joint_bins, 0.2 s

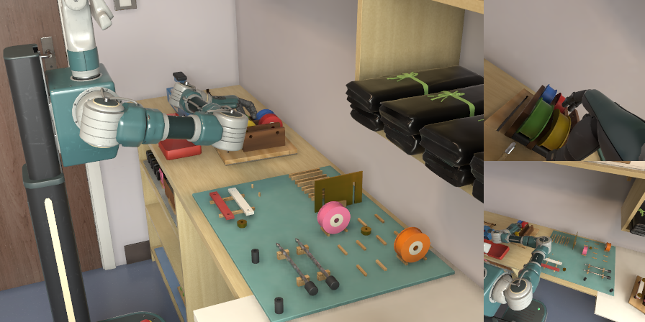R joints 74 -4 -92 97 9 -104 95, 528 201 94, 47 -4 -88, 88 -5 47, 81, tips 15 -1 124, 24 95 125, 6 95 125, -10 41 61, -22 40 56. Torso joints 586. Base. Camera -57 -1569 833, 28 86 -43, 94 -33 -4

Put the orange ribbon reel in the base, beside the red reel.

131 141 134 146 134 123 124 219 128 128 128 128 128 128 128 128 128 128 128 128 128 128 129 128 128 128 128
